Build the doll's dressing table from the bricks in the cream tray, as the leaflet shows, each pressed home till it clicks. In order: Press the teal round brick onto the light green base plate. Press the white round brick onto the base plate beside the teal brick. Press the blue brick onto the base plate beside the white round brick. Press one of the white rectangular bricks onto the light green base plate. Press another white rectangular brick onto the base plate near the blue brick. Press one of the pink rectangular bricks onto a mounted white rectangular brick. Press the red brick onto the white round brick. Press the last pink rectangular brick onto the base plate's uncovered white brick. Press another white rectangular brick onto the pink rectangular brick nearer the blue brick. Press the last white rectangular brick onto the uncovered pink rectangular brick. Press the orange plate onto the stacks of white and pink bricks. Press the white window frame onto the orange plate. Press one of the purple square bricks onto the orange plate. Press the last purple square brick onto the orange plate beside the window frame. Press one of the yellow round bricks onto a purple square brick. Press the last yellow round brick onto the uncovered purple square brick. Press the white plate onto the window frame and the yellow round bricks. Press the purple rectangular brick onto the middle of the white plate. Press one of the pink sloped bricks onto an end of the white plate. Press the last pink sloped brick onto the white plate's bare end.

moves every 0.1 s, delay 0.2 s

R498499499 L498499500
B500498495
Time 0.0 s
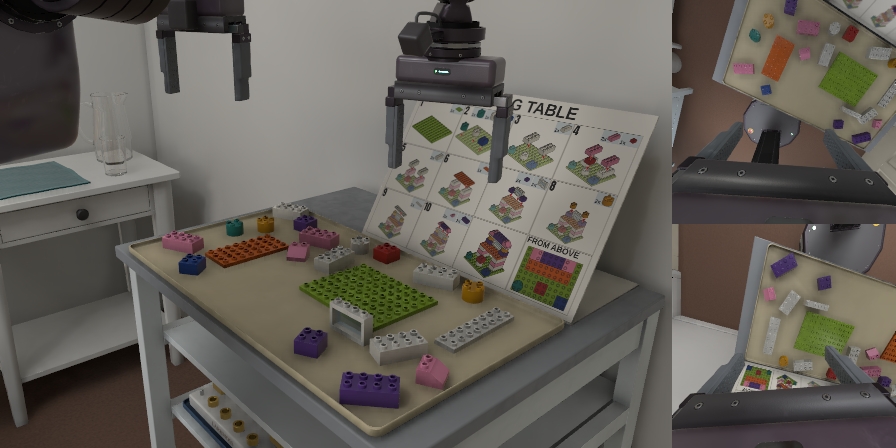C520 R531547425500600500413500549110e519467354 L456531464500600500588500452110e388454493

B500492482
L500500498 B499484466
L502500496 B498477451
B498472441
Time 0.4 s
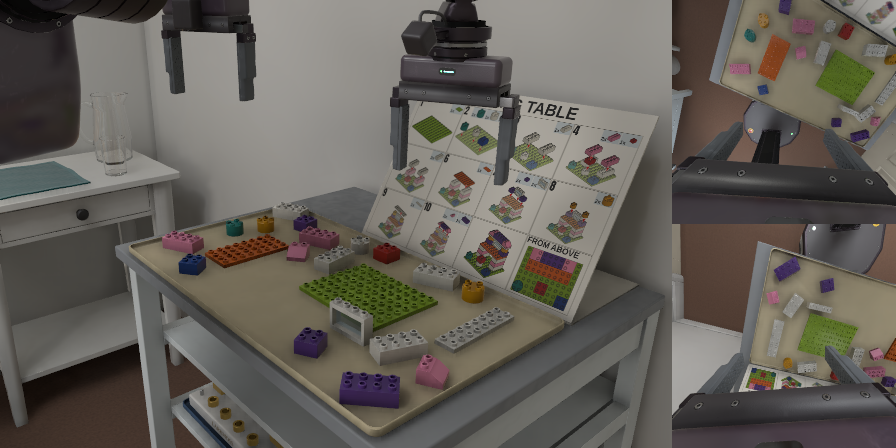C520 R533546420500600499414500552110e519467350 L459531462500600500586500449110e391454492

B498470435
B498470435
B498472440
B498477449
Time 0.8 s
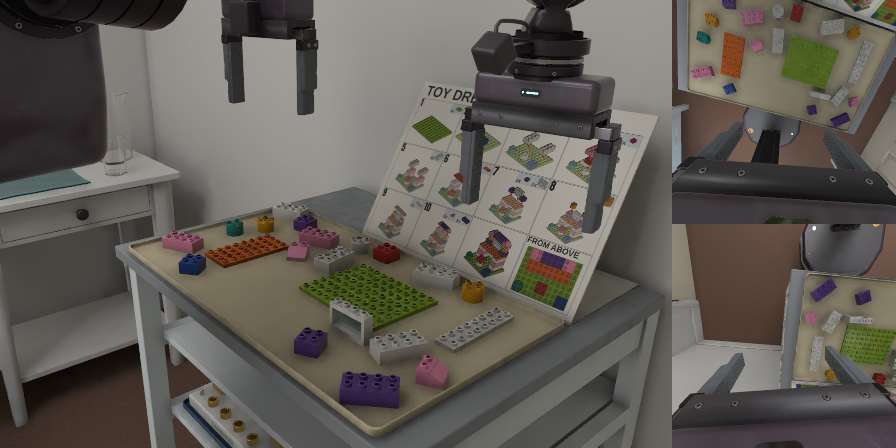C520 R547547386499600500425499567110e519468323 L482531440500600500575500434110e418454485

B498483462
B499491478
hold
hold
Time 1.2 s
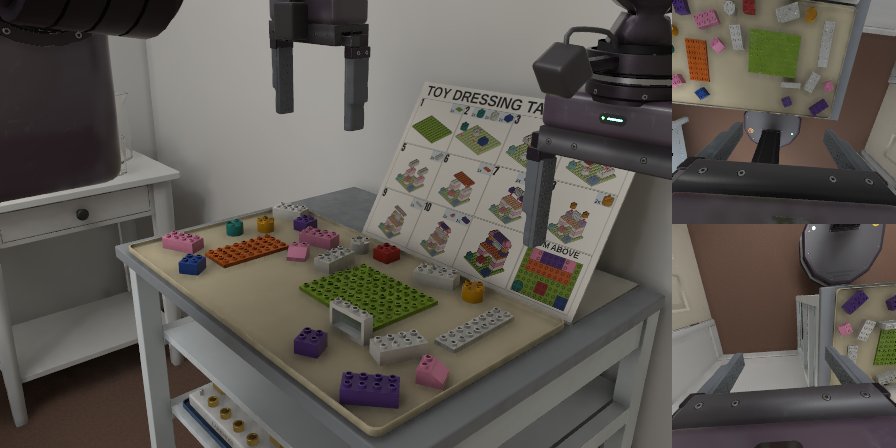C520 R551547359499600500436499576110e515467298 L495531422500600500565500424110e440454474

hold
hold
hold
hold
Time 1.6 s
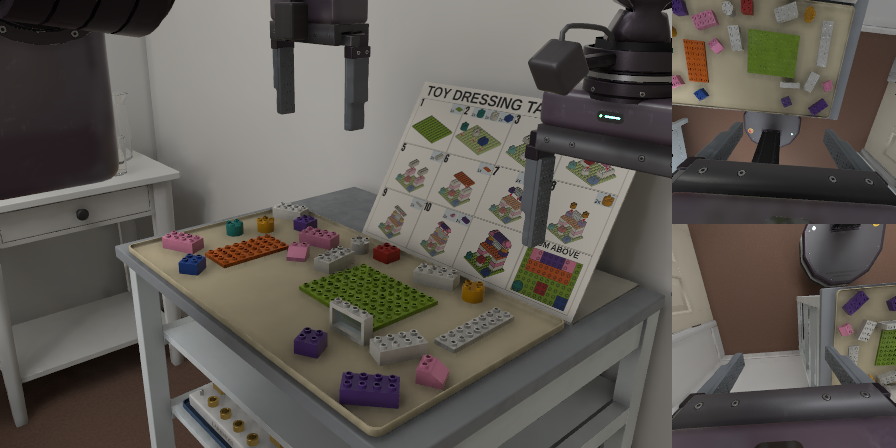C520 R551546360500600500436500577110e515467297 L495531423500600500565500424110e442454474

hold
hold
hold
hold
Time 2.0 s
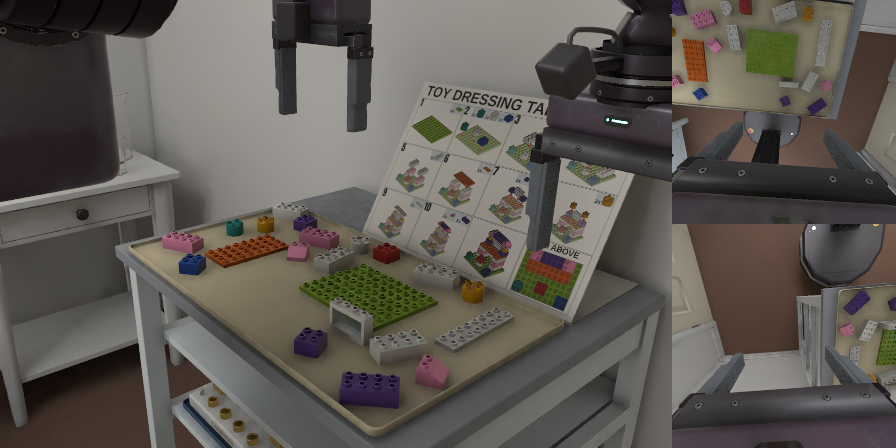C520 R551547359500600500436500577110e515467296 L495531422500600500564500424110e442454473

L494504509500496500460e494498505
L490509520500491500460e486495512
L484515534500485499460e476492519
L479520544500481499460e469489522
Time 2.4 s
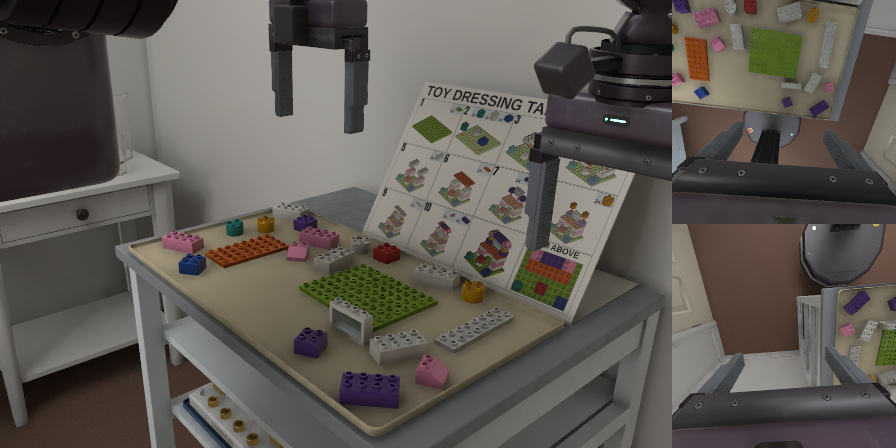C520 R551547359499600500436500577110e515467296 L494532425500600500568500426110e441454474

L477522548500480500460e466486518
L477522548500479500467e468490516
L478521548500479500500e471503521
L478521548500479500500e473513524
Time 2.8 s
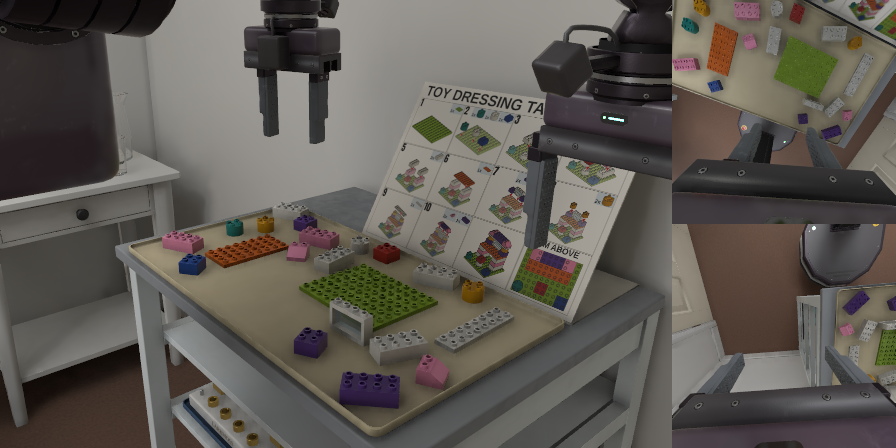C520 R551547359500600500436500577110e515467296 L485542444500600500586500448053e428449483

L478523549500479500500e473516523
L478523549500479500500e472521523
L477522548500479500500
L477522548500479500500
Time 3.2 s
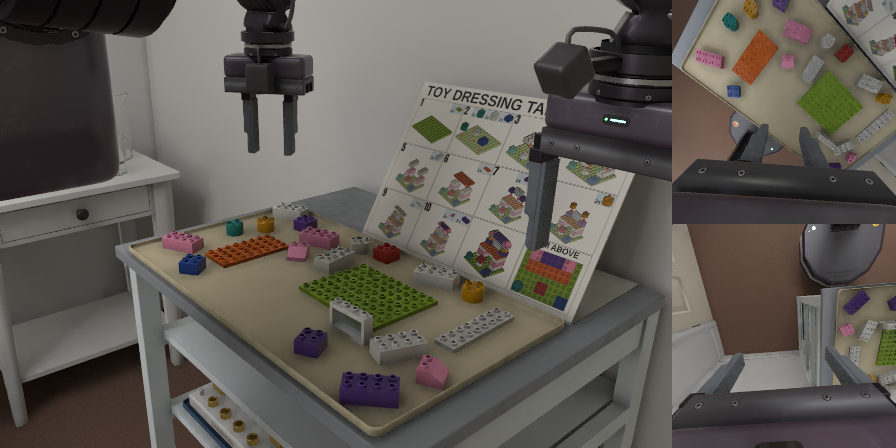C520 R551547359499600500436500577110e515467296 L476551466500600500598500479042e414453493

L477522548501479500500
L478522549501479500500
L478522548500479500500
L478522548500479500500
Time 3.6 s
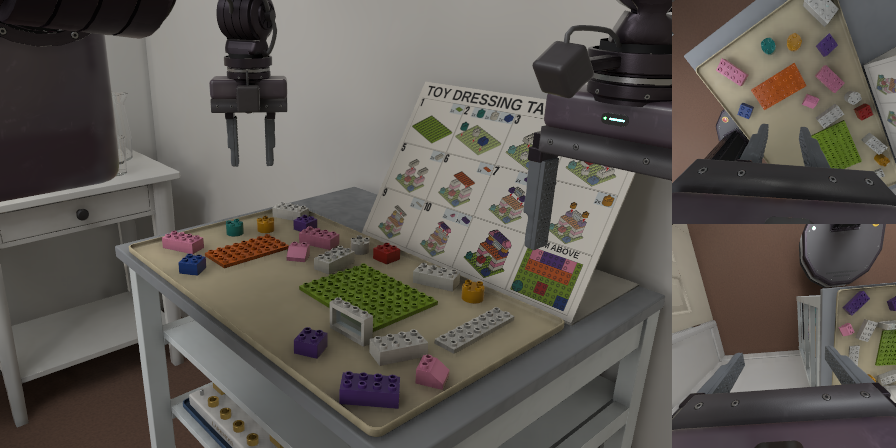C520 R551547359500600500436500577110e515468296 L467562487500600500599500511042e401462501

L478522546501480500500e480523508
L480520542501482500500
L484515532500486500500
L490509521500490499500
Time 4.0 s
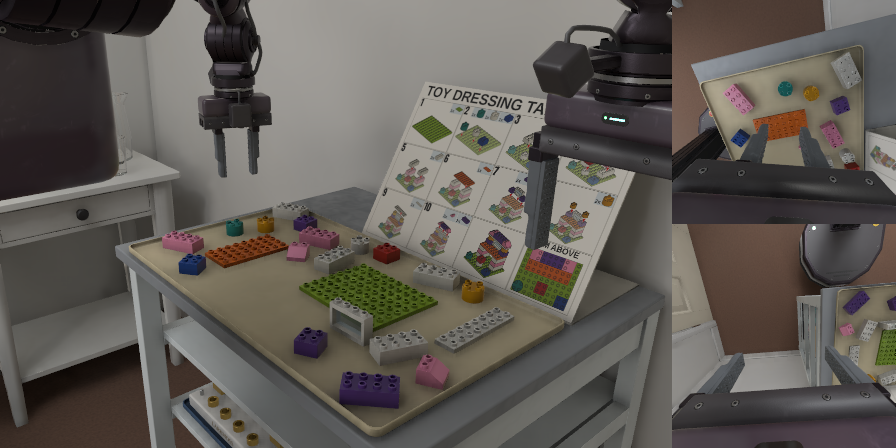C520 R551546359500600500436500577110e515468296 L457572507500600500591500541042e391471505

L495504510501495500500
hold
hold
L499499499
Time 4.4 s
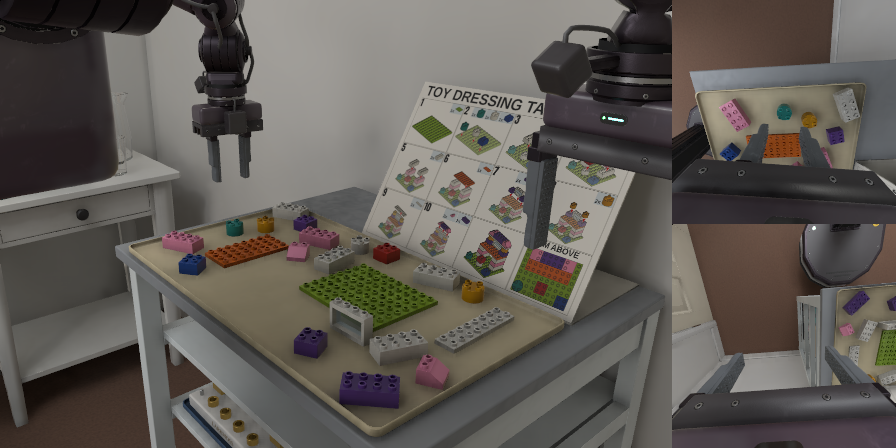C520 R551547359500600500436500577110e515467296 L454575516500600500585500552042e387475506

L499499500
hold
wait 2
R499501498501500500500
R498502498502499501500
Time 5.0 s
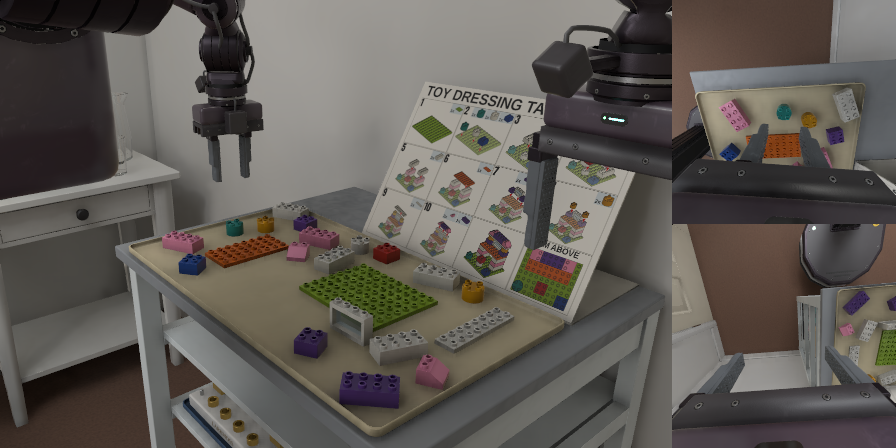C520 R551547359500600500436500577110e515467296 L454575516500600500585500552042e387475505

R498503498502499501500e499502498
R498504498503499501500e498503497
R497505498504498502500e498506496
R496507499504497502500e498508495
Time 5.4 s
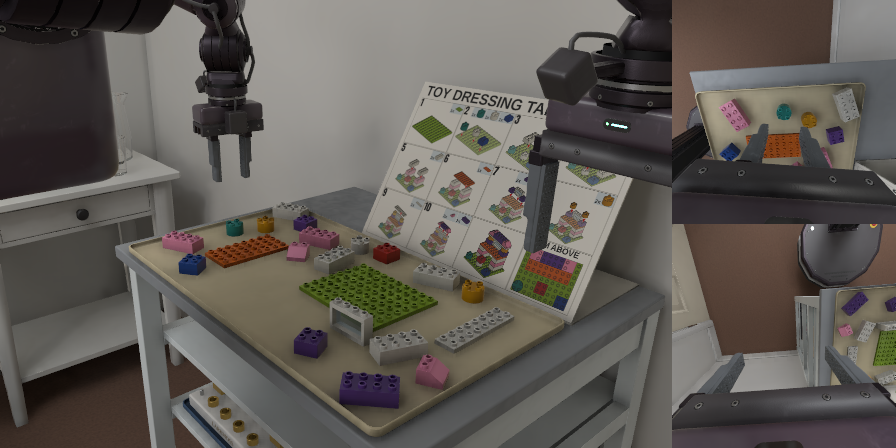C520 R551548359498600502435497576110e514469295 L454575516500600500585500552042e387475505

R495509500505496502500e498510495
R494509502506496503500
R493510505507495503500
R492512508507494503500e500517496
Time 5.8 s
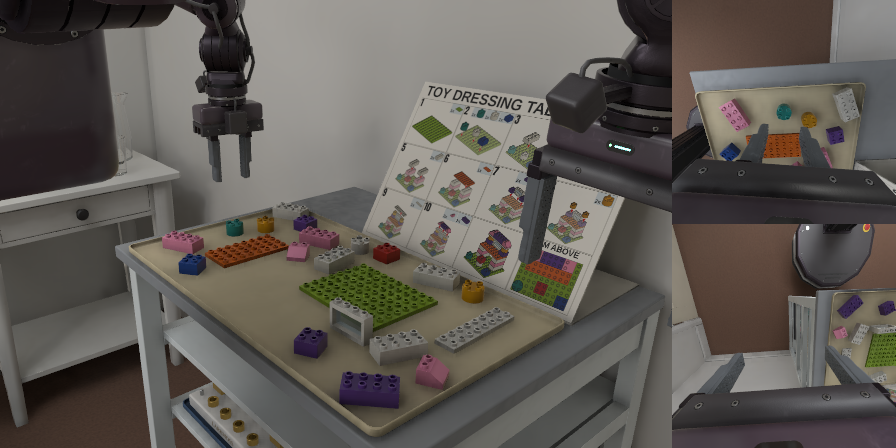C520 R550551359495600508432490573110e513474292 L454575516500600500585500552042e387475505

R491513511508492503500e502521499
R490513515508491503500e504525499
R489513518509490503500e506527503
R487513522509488502500
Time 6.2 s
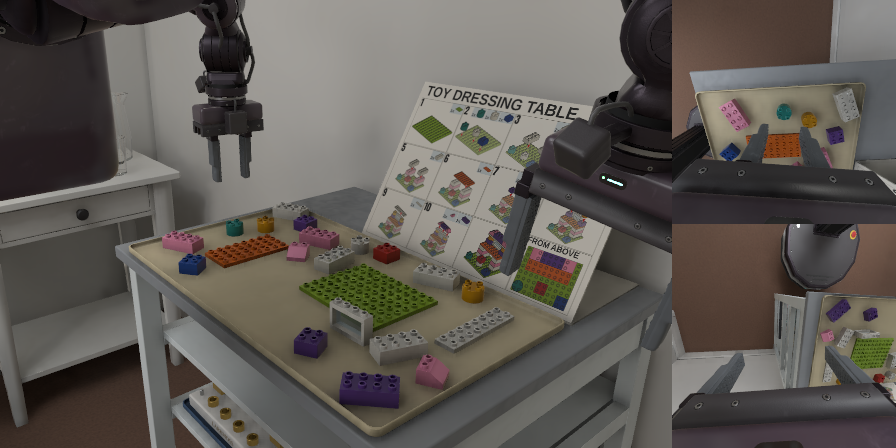C520 R547556363488598519426479564110e513481290 L454575516500600500585500552042e387475505

R485511527510486502500e509527507
R484511530510485502500e512526511
R484509534509484500500e513524515
R483507536509482499500e514522518
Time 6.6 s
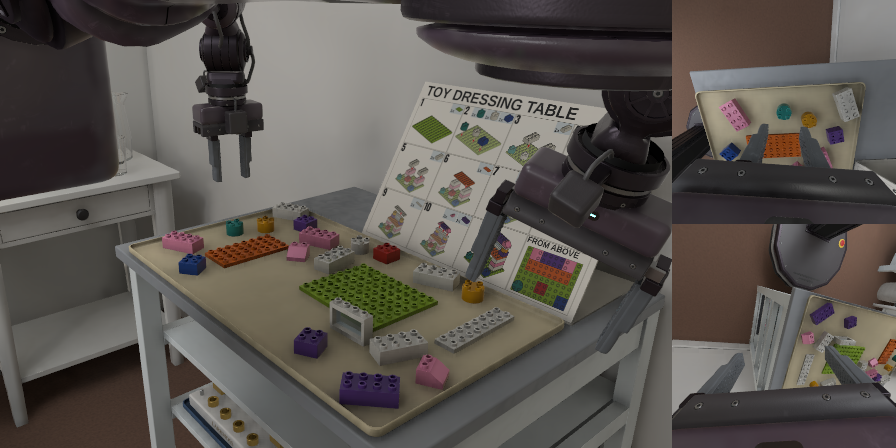C520 R542562373480594529417468546110e515491292 L454575516500600500585500552042e387474505

R481505536509481499500e516516521
R481503536508480498500e517512524
R481501535507479497500e518509527
R482501533507479496500e518504528
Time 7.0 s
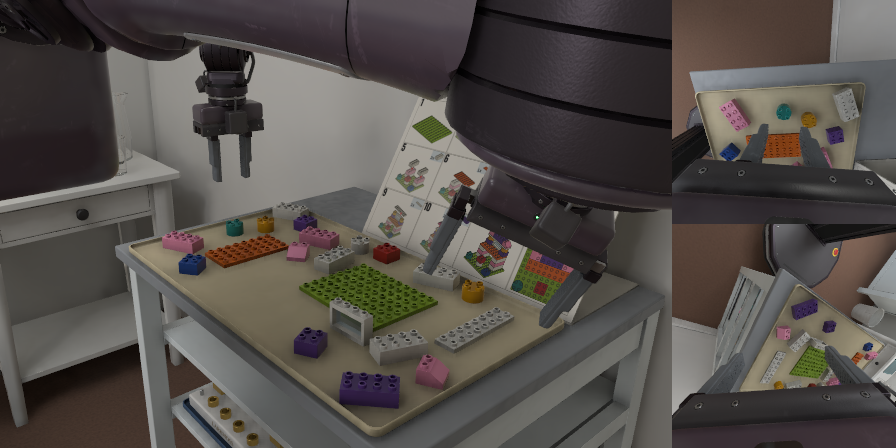C520 R535566388471589535409463518110e521499299 L454575516500600500585500552042e387475505

R483500531506479495500e518500530
R484499527505478493500e517496530
R486499524504478492500e515492529
R489499520502479492500e514488530
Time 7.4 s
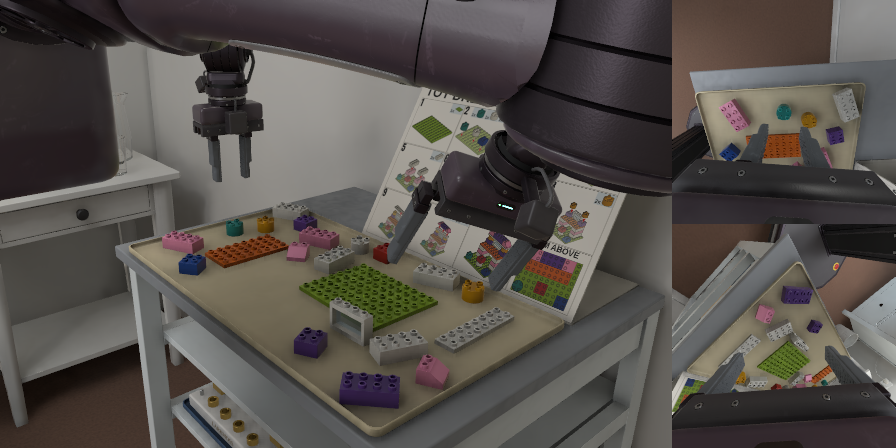C520 R528567403465587533406469483110e528501310 L454575516500600500585500552042e387475505

R493498516501480491500e513484530
R496498513500480490500e511480529
R500498509499481490500e508479527 Le502499500
R503497505499483490500e505478523
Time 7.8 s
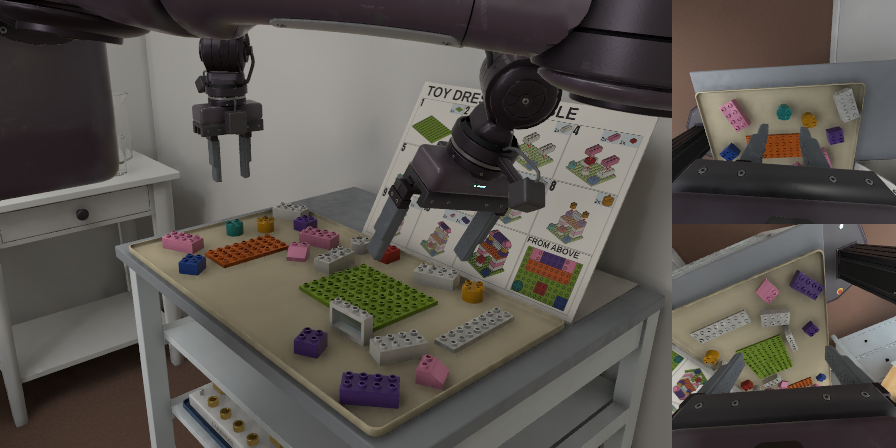C520 R523567413466591525414481452110e534496323 L454575516500600500585500552042e387475505

R506497503498484490500e505475521
R509497500497485490500e503476520
R512496499497487490500e501477518
R513496497497488490500e499477517
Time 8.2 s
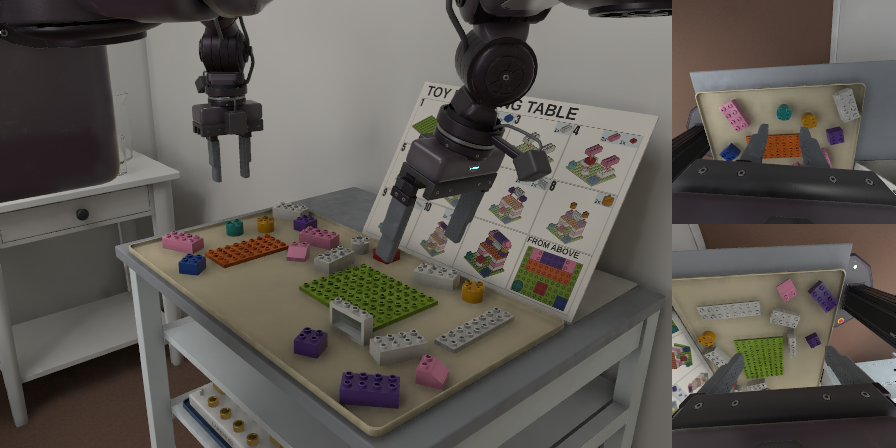C520 R524566416475596515428492431110e536486333 L454575516500600500585500552042e387474505

R514494496497490491500e498478514
R515493496497491492500e497479513
R514494495497492492500e497483512
R513494495497494493500e497485510
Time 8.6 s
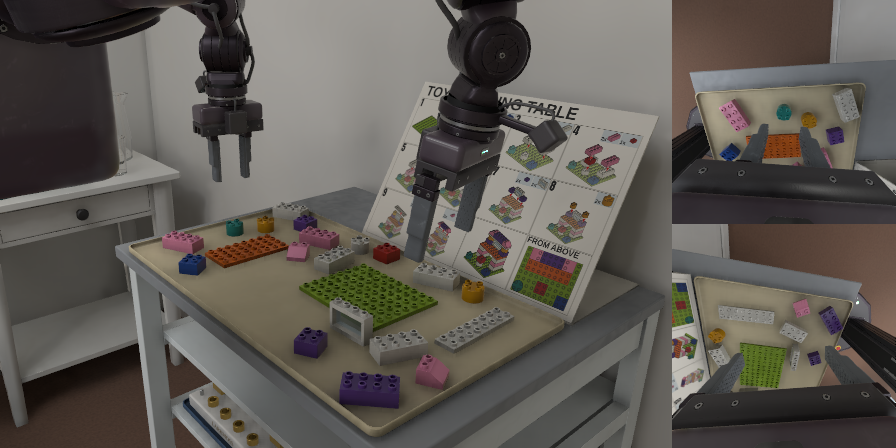C520 R530564415487599507442498419110e536475339 L454575516500600500585500552042e387474505

R511495495497495495500e497486509
R509495495498496496500e497489508
R506496496498498496500e498492506
R503497497e499496505
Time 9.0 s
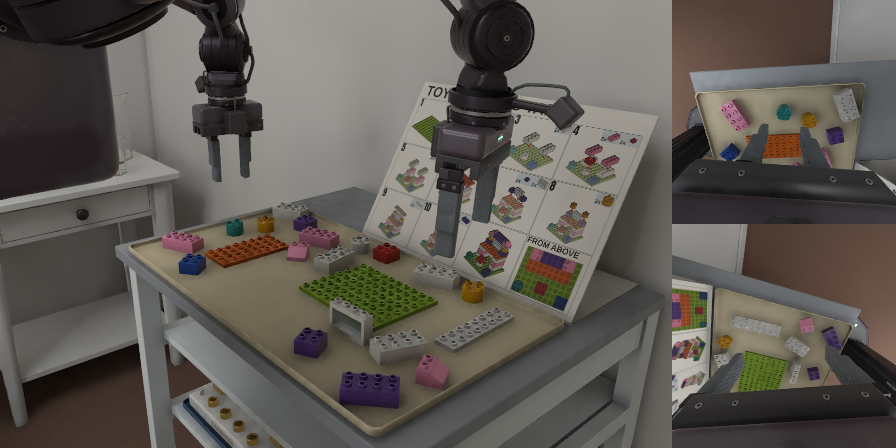C520 R536562414496600502450500413110e535468342 L454575516500600500585500552042e387474505

R501498498500499499500
hold
R500500499500500500500
hold
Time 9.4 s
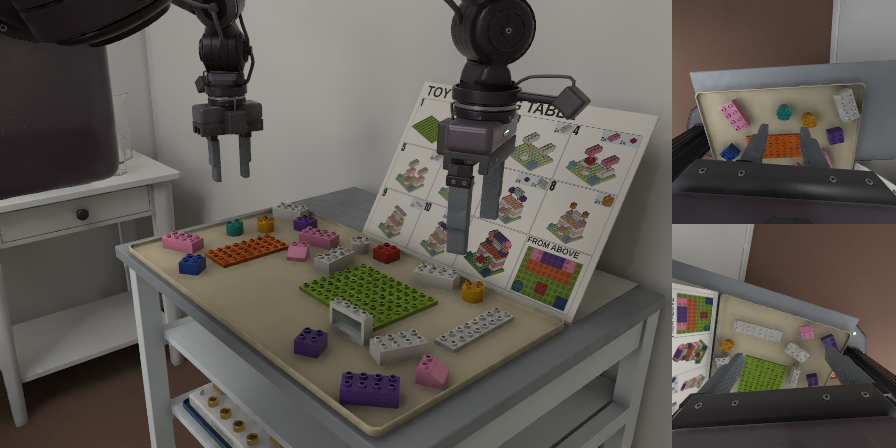C520 R539561413500600500452500412110e534466343 L454575516500600500585500552042e387474505

hold
hold
R499499499
R498498498
hold
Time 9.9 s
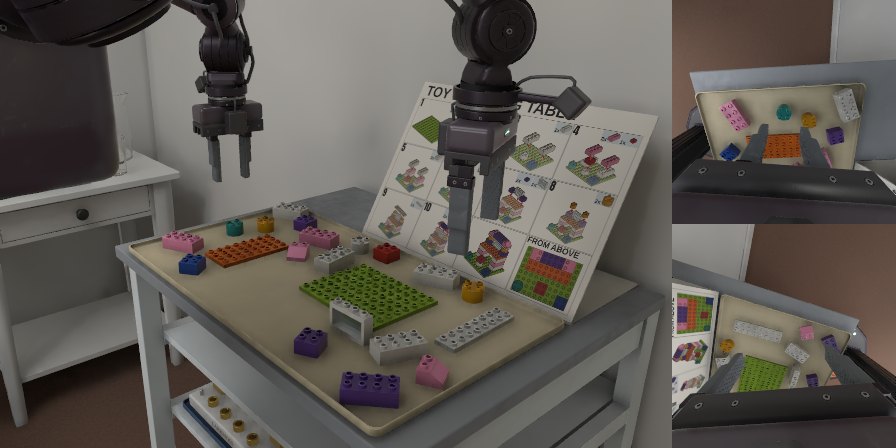C520 R539561413500600500452500412110e534466343 L454575516500600500585500552042e387474505

hold
hold
R500503499e500503503 L499502499e502504500
R500510499e500510503 L499509499e502511500
R499517499e500518503 L499517499e503518500
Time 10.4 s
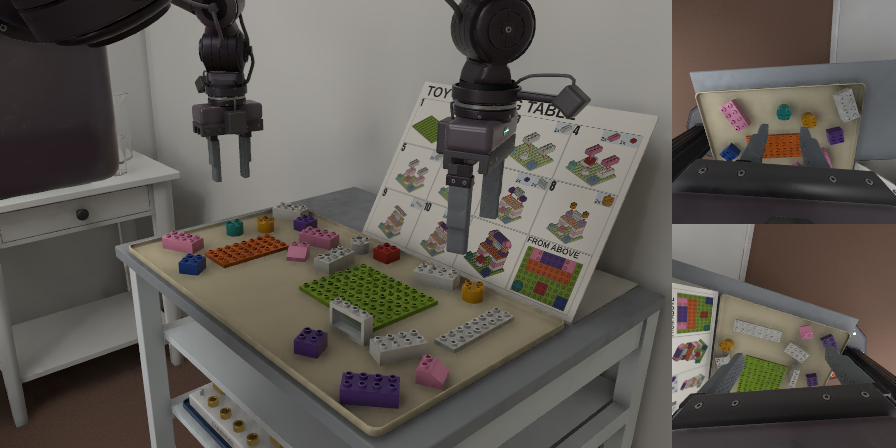C520 R538560413500600500452500412110e534466343 L454575516500600500585500552042e387474505

R499521499e500522503 L500521499e503522500
R500520499e500522503 L500520499e502522500
R500514499e500517502 L500514499e502516500
R499505499 L499505499
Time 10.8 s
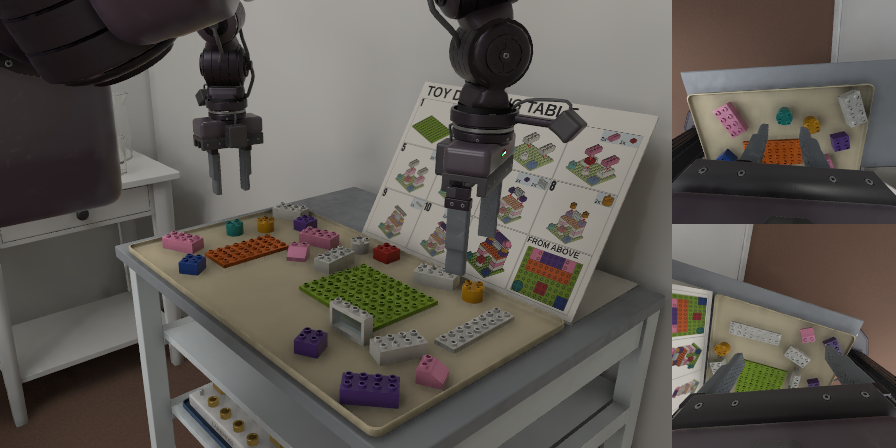C520 R538567412500600500452500412110e534472343 L454582516500600500585500552042e387481505

hold
hold
hold
hold
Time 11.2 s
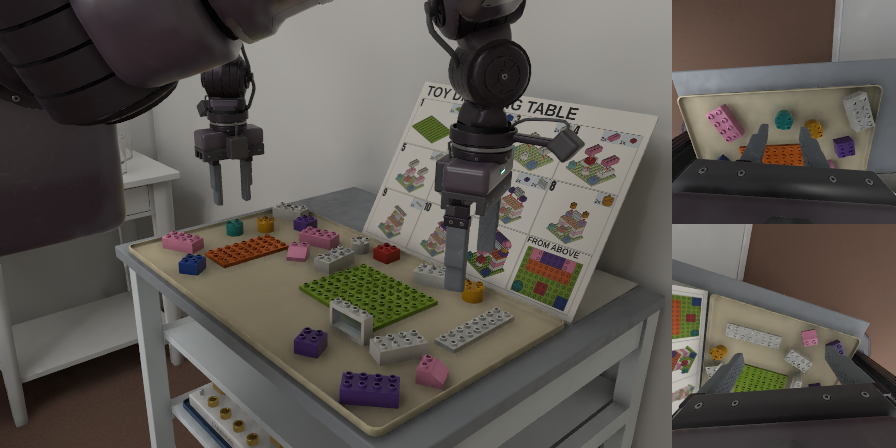C520 R538571413500600500452500412110e534476342 L454586516500600500585500552042e387485505

L501507499500499499500
L502515498e507510502
L501521498500499500500e507516503
L500523498e507517503
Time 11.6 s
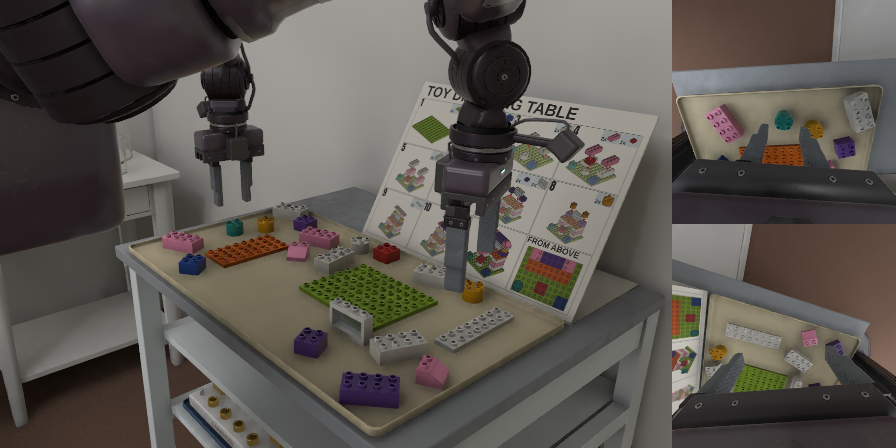C520 R538571412500600500452500412110e534476343 L454587516500600500585500553042e387486505

L499520499e506512502
L499513499e506507501
R499500499 L499506499e506502500
hold
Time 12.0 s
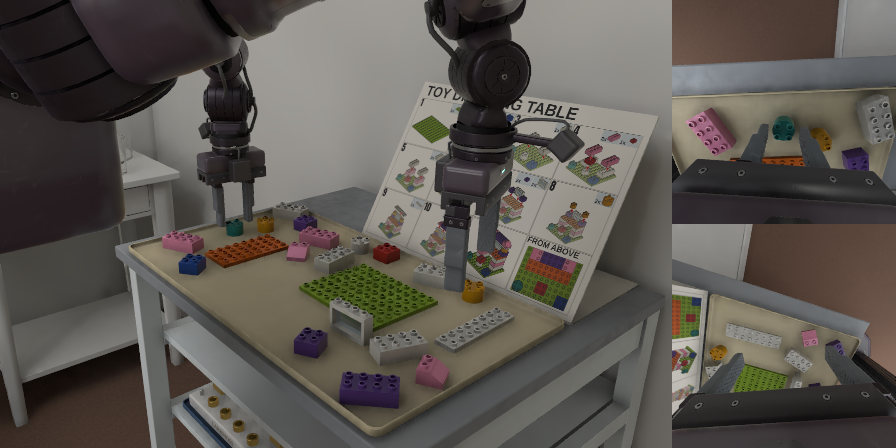C520 R538571413500600500452500412110e534476343 L454597515500600500585500553042e389492507

hold
hold
hold
hold
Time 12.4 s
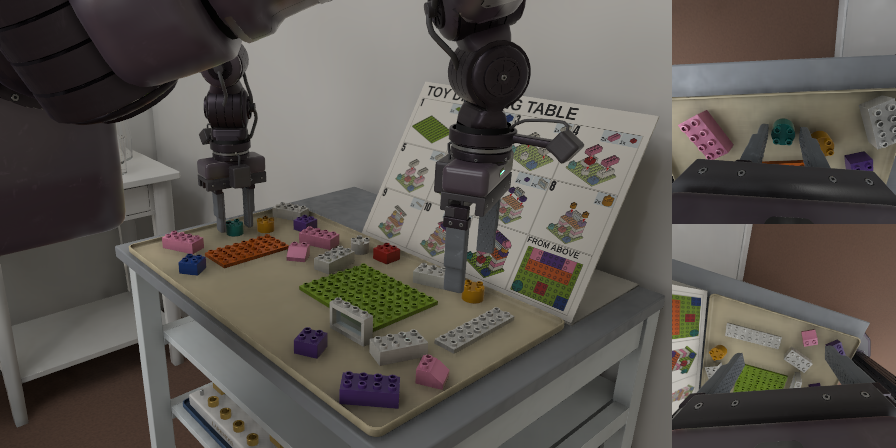C520 R538571413500600500452500412110e534477343 L454599515500600500585500553042e390492507

hold
L499499498
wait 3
L499499499500500500460
L499499499500500500460
L499499499500500500460
hold
L500499500
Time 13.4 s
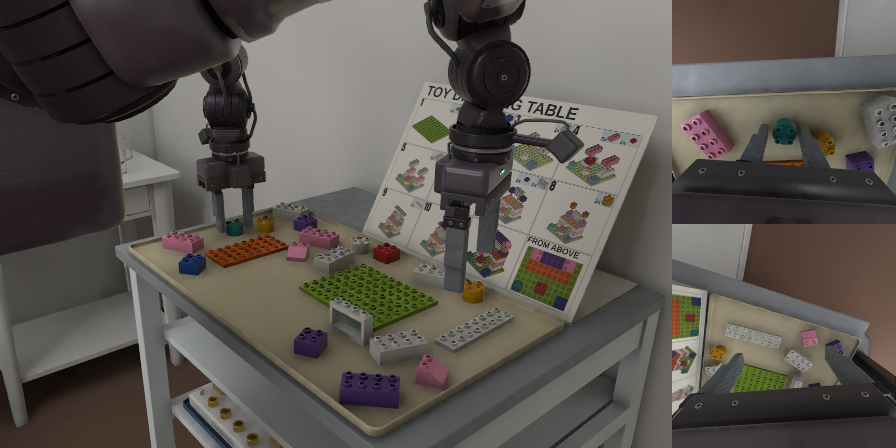C520 R538571413500600500452500412110e534476343 L454599515500600500585500553042e390492507

L500499500500500500490
L500493498500500500490
L501482495500500500490
L508475485500499500500
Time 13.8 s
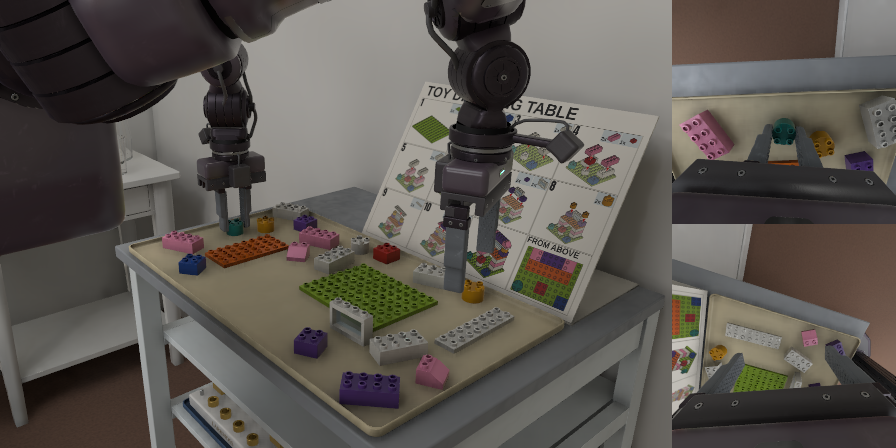C520 R538571413500600500452500412110e534476343 L454599515500600500585500553030e390492507

L518475470500498500500
L527482458
L532492451500498500500
L533500449500497500500
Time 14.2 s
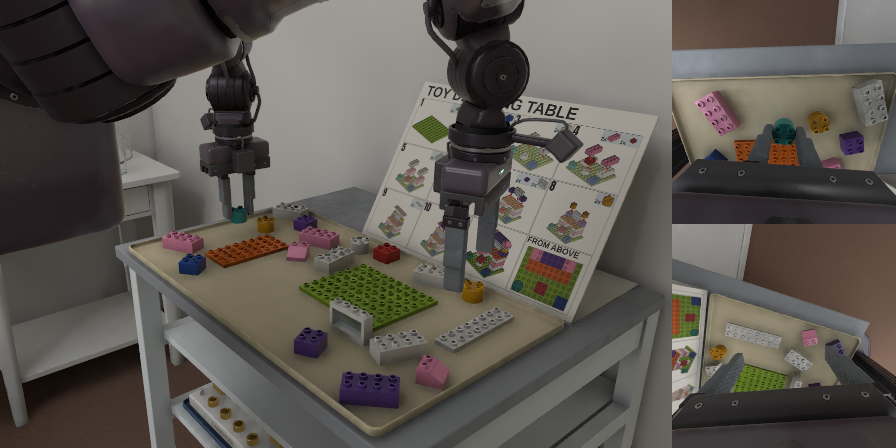C520 R538571413500600500452500412110e534476343 L458590509501600500584500555030e391489506

L533503449500497500500e545501492
L532503449500498500500e547501488
L532502449500498500500
L531502450500498499500
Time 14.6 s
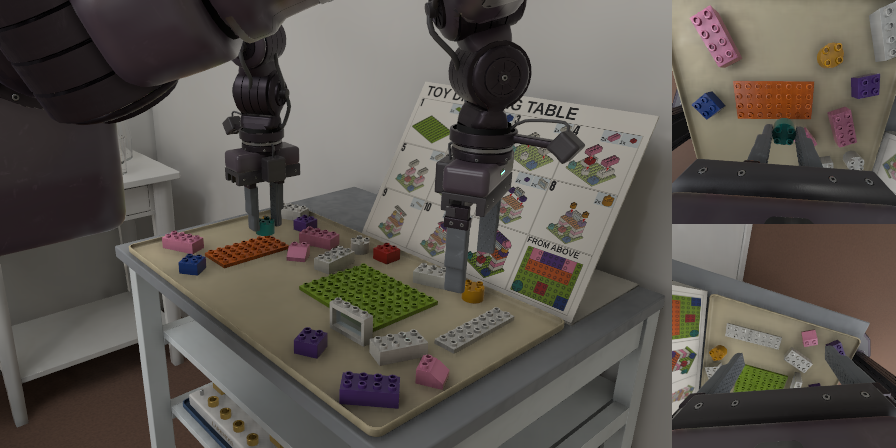C520 R539571413500600500452500412110e534476343 L473588487500600500582500558030e408488504

L530504452500498499500
L524507461500498500500
L516509473
L508508486499499499500
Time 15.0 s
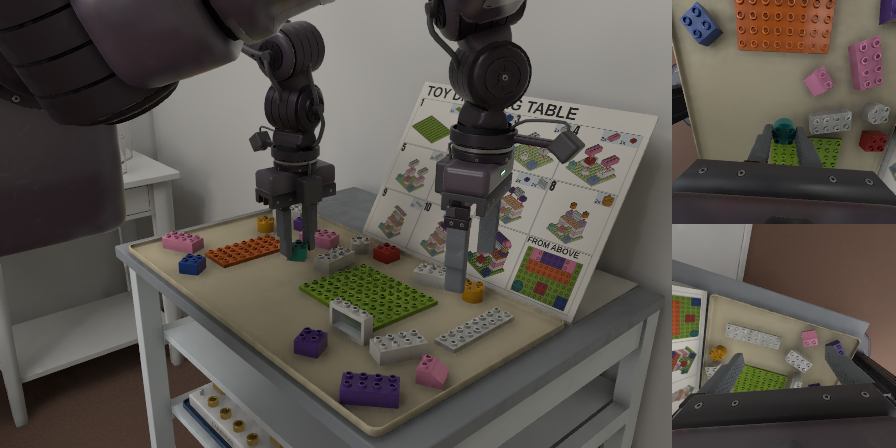C520 R539571412500600500452500412110e534477343 L487590465500600500580500560030e427491497

L502505495
L499502500
hold
L499500500
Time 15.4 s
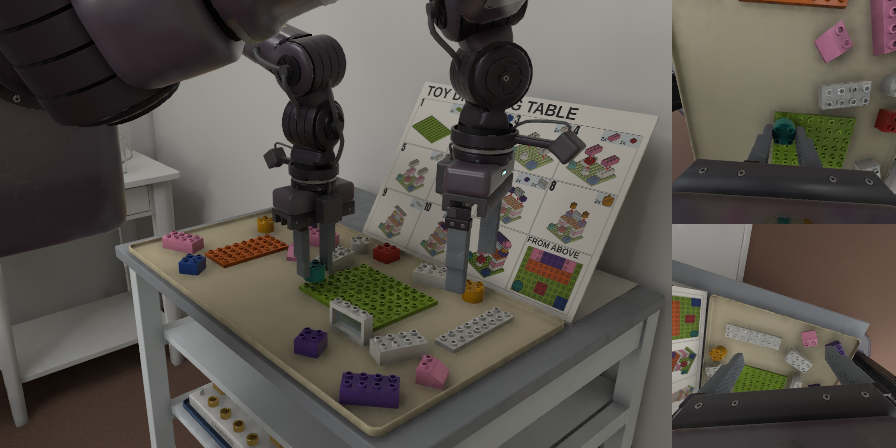C520 R539571412500600500452500412110e534477343 L492594457500600500579500562030e434494492

hold
hold
L498502501
L498505501501501500500
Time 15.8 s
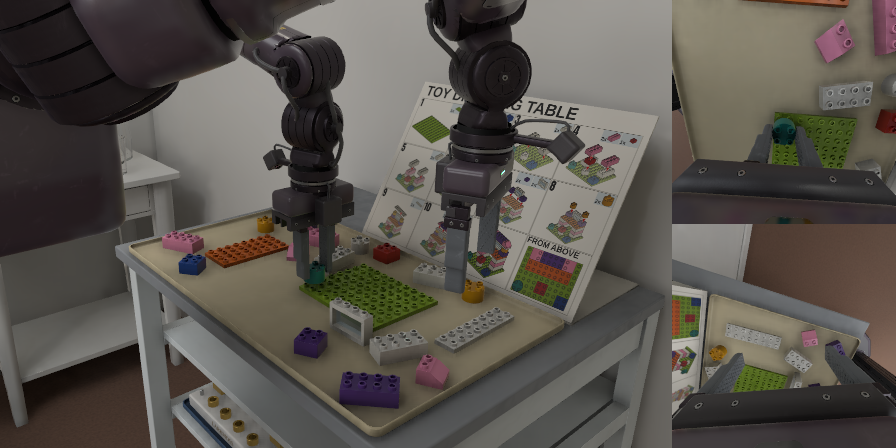C520 R539571412500600500452500412110e534477343 L492594458500600500579500562030e434494492

L499505501
L499503500500500500500
L498502500
L498503500
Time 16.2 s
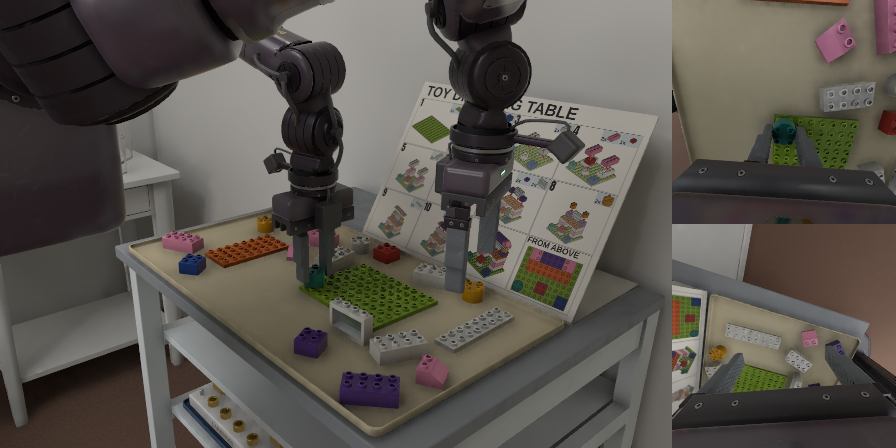C520 R539571412500600500452500412110e534477343 L492596458500600500579499561030e435495492

L498503500
L498505500
L498507500
L498507500
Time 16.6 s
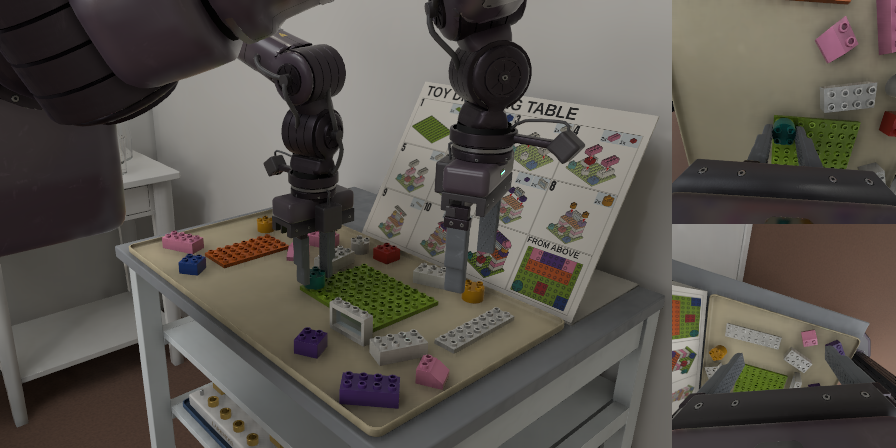C520 R538571412500600500452500412110e534477343 L492596458500600500579499561030e435495492

L498506500
L498505500
L498503500
L498501500
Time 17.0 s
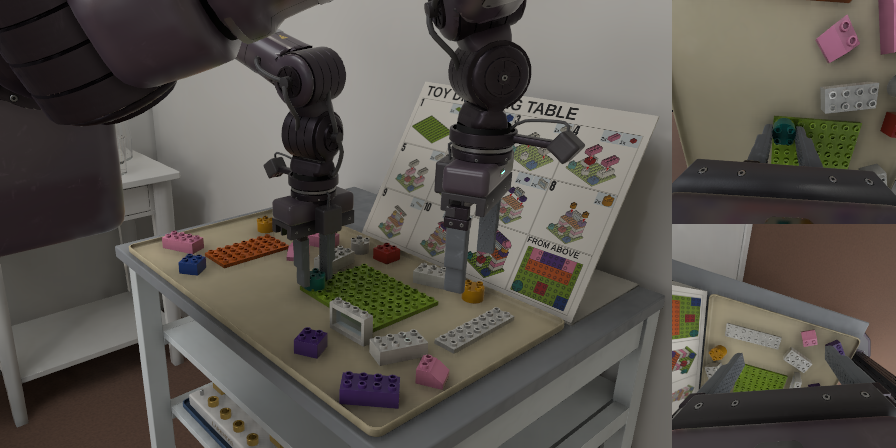C520 R538571412500600500452500412110e534477343 L492597458500600500579499561030e435496492

hold
hold
L499499500
hold
hold
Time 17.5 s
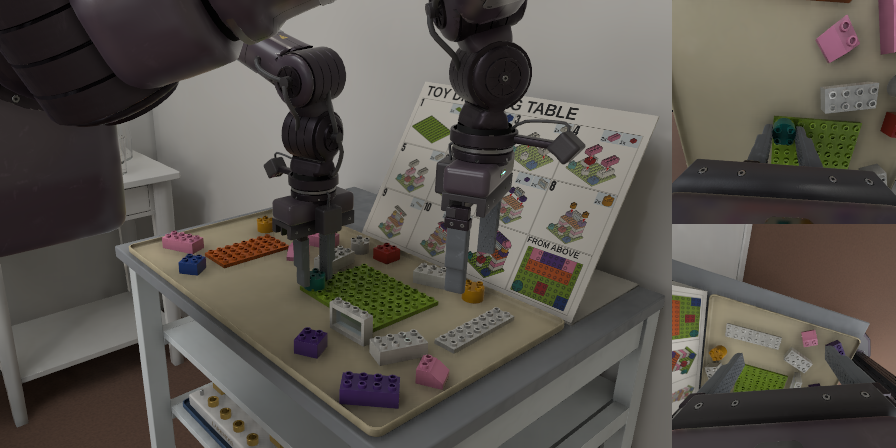C520 R539571412500600500452500412110e534477343 L492597458500600500579500561030e435496492

hold
L498499500500500500515
L498499500500500500512
hold
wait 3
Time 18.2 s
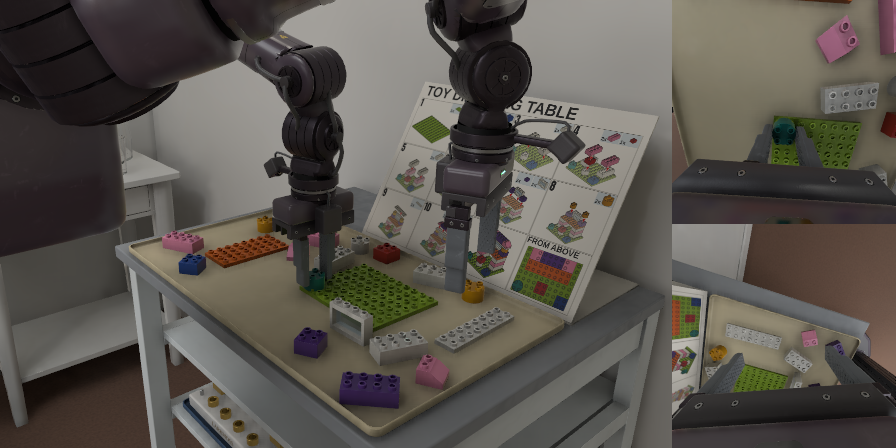C520 R539571412500600500452500412110e534477343 L492597458500600500579500561038e435496492

hold
L499493500
L499484500
L503477508500499500500
L508474519500497500500
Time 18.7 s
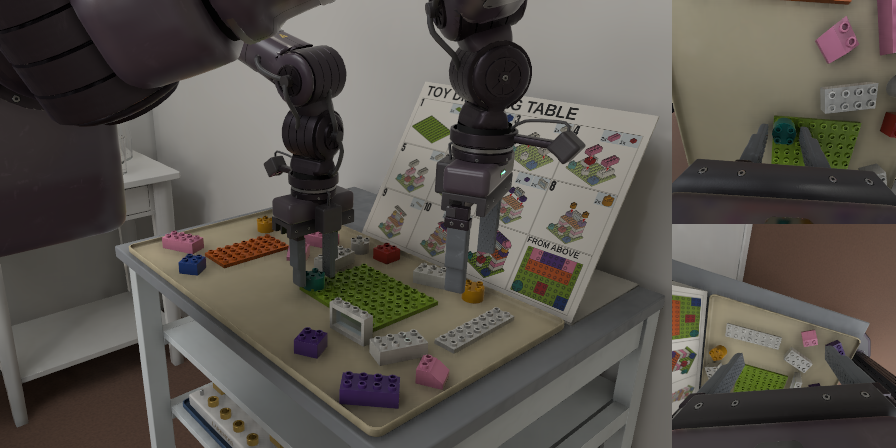C520 R539571412500600500452500412110e534477343 L492596458500600500579500561042e435495492

L514482532500494500500
L519496541500492500500
L522504546500492500500
L522504546500492500500
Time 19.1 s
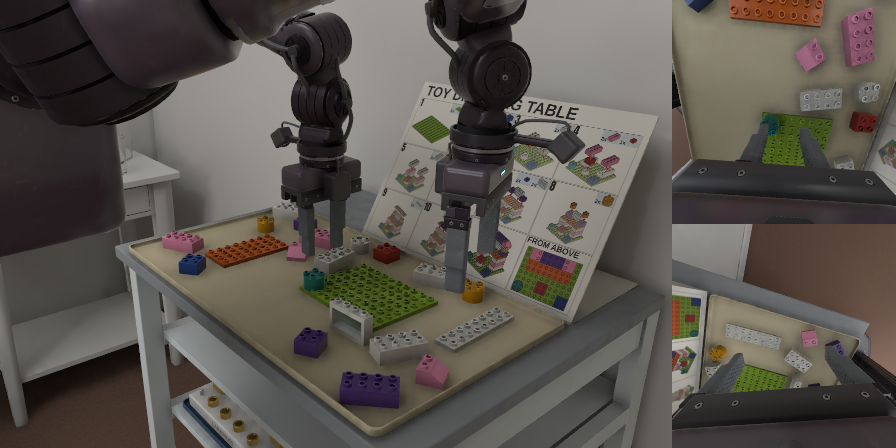C520 R538571412500600500452500412110e534477343 L496587466500600500576500565042e433490493

L520504543500492500500
L518504539500493499500
L513505529501495499500
L508507518501497499500
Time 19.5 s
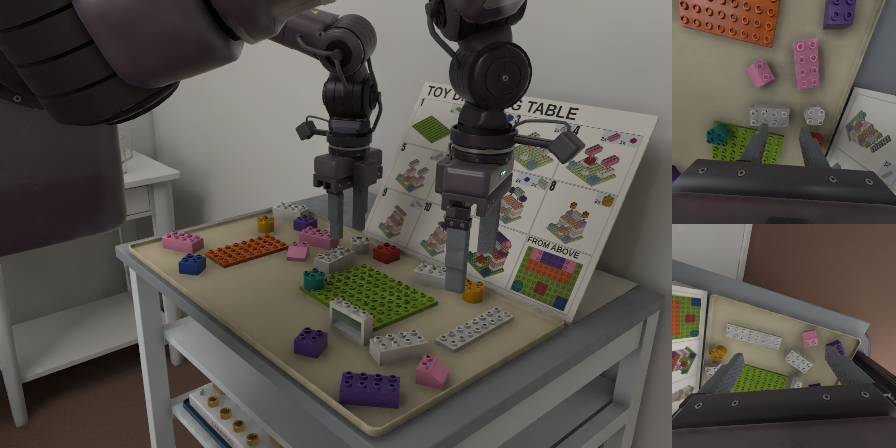C520 R539571412500600500452500412110e534477343 L506589486499600500567501574042e437493491

L504505509
L500502503500499500500
hold
hold
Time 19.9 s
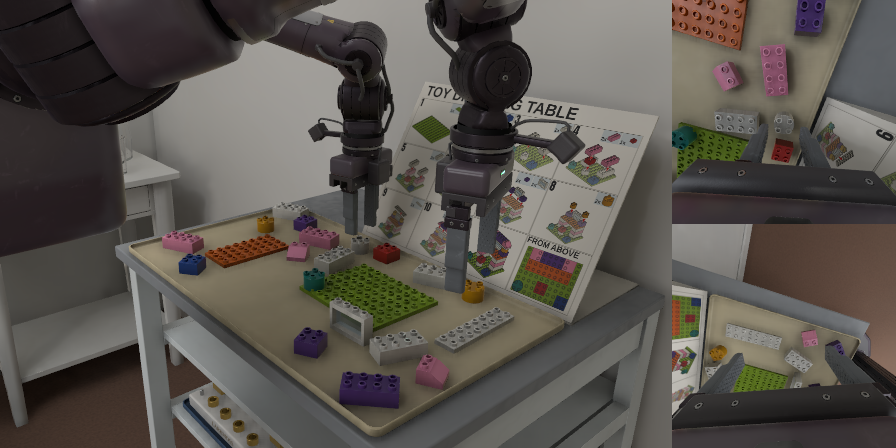C520 R539571412500600500452500412110e534477342 L511591495500600500563500577042e440496488

L498499499
hold
L498502499
L498510499500501500500
L498515499500502500500
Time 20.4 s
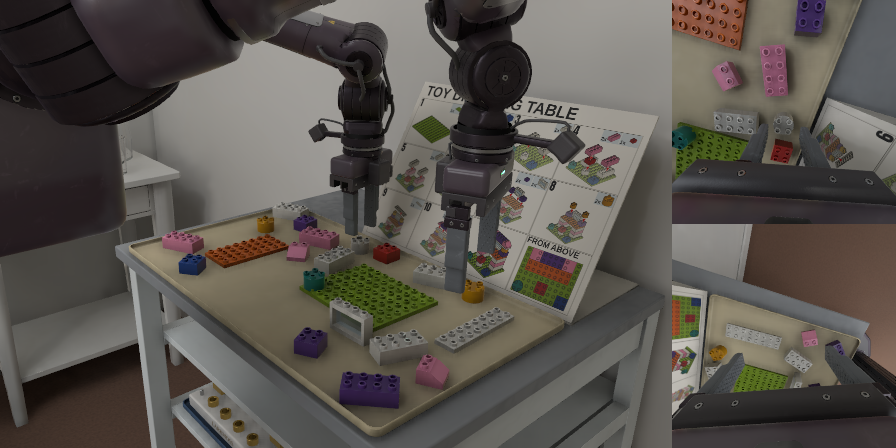C520 R539571412500600500452500412110e534477342 L511591495500600500563500578042e441496488

L499515499
L499511499
L498505500
hold
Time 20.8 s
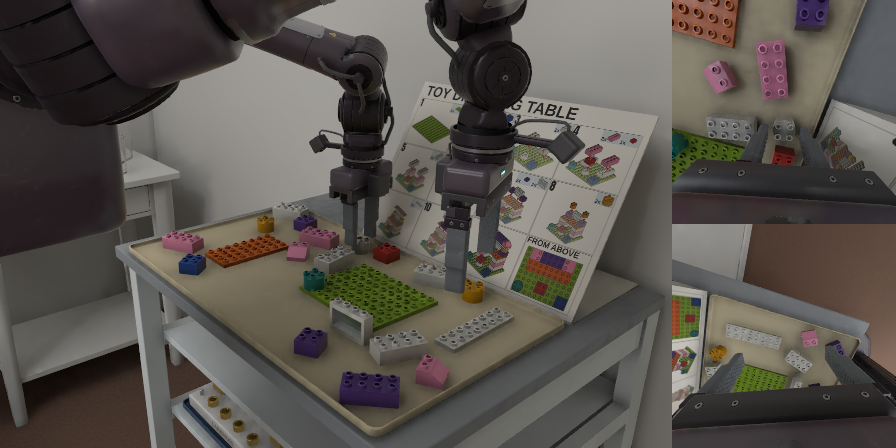C520 R539571412500600500452500412110e534477342 L511597495500600500564500577042e442499487

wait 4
L498499500
hold
hold
L498500500500500500460
